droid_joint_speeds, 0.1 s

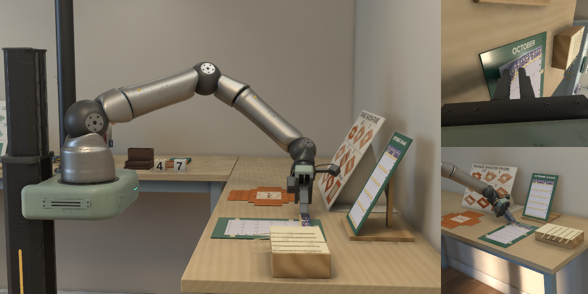R joints -40 69 -44 82 -9 53 22, 622 -37 826, -1 -77 -64, -1 -64 77, 13. Torso joints 510. Camera 545 -1537 1178, -9 99 -12, 100 9 0

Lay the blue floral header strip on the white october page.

[-0.04, 0.00, 0.01, -0.04, 0.01, 0.06, 0.03, 0.88, 0.000]
